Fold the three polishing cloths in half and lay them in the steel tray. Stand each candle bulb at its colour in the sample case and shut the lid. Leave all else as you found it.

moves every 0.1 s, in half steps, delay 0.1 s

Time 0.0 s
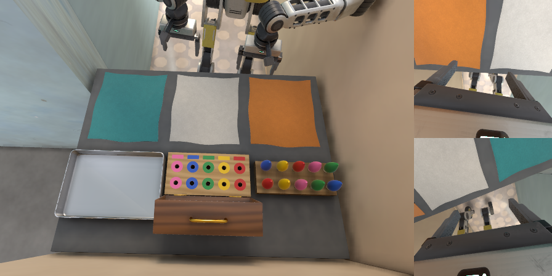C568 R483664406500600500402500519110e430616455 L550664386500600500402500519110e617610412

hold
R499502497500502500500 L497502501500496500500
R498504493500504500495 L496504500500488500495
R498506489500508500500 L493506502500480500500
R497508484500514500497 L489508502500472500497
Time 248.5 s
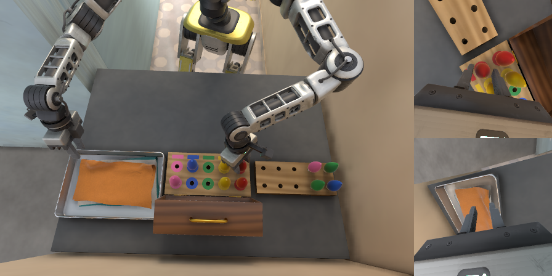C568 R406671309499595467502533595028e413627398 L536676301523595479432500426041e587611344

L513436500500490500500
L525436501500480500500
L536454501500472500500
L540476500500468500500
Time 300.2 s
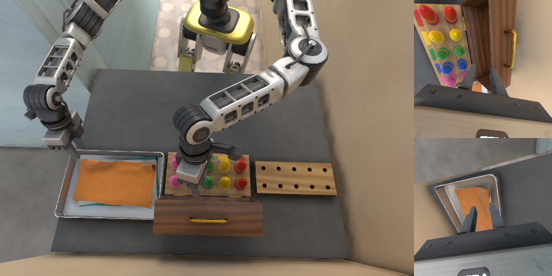C568 R406671309499595467502533595028e413627398 L502645278504593463468466412029e558598340

L527474457487474519497
L524480453487476517500
L519488449487478517497
L509508446491484512500
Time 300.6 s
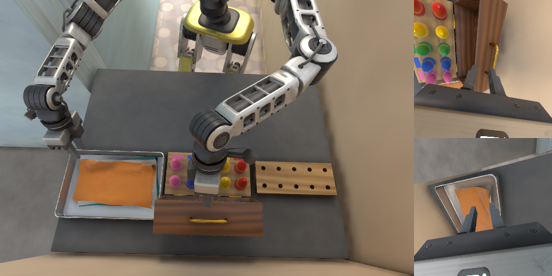C568 R406671309499595467502533595028e413627398 L507640269500589454490454412023e562597340

L502526449496492505500
L499522468
hold
hold
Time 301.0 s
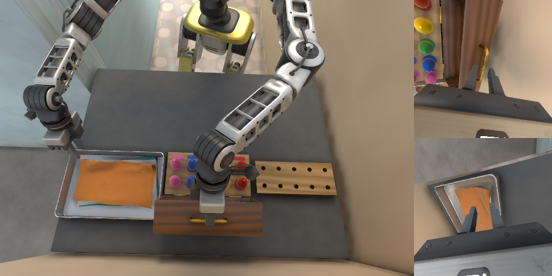C568 R406671309499595467502533595028e413627398 L508643260499588452497452412023e557600340

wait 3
L500500500
hold
hold
L498510493
L498520489500500500497
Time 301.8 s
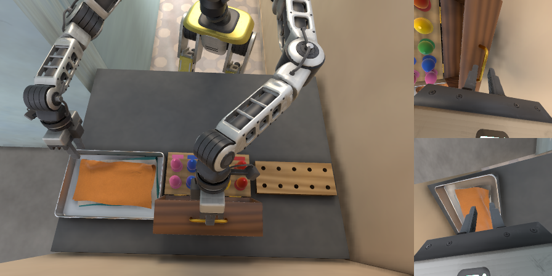C568 R406671309499595467502533595028e413627398 L508643260499588452497452412023e557600340

L498524489
L498520489
L501514492
L500506496
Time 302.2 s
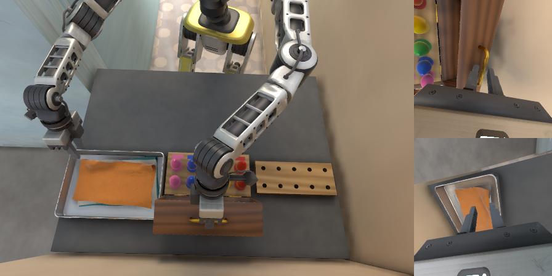C568 R406671309499595467502533595028e413627398 L508648258499588452497452412020e554602340

hold
L500500500500500500497
L500500500500500500488
L500500500
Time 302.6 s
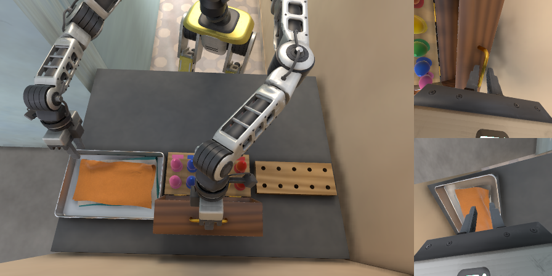C568 R406671309499595467502533595028e413627398 L508648257499588452497452412017e553602340

L500500500500500500497
hold
hold
L500498504
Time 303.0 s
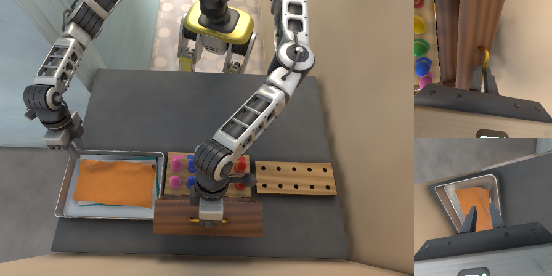C568 R406671309499595467502533595028e413627398 L508649257499588452497452412007e553602340

L500494511
L501490520497500501500
L501488526
L502488530497500501500
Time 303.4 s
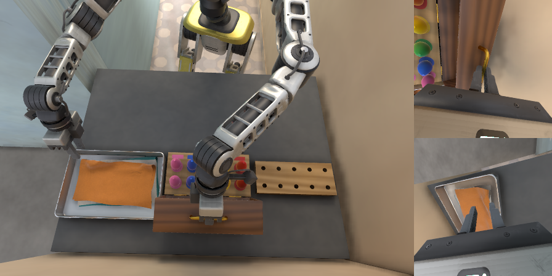C568 R406671309499595467502533595028e413627398 L508647259499587451497451413007e557602340

L502488535
L500488540498500499500
L502490541496500499500
L501494539
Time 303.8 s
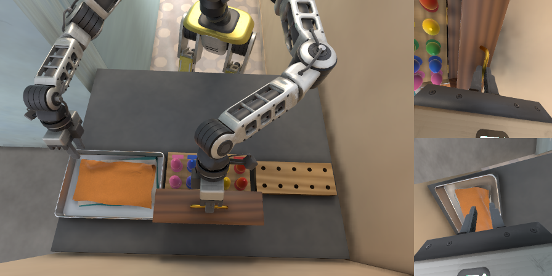C568 R406671309499595467502533595028e413627398 L508645267499586449497449414007e565600340

L502496535498500499500
L500498528
L502500518500500500500
L501500509
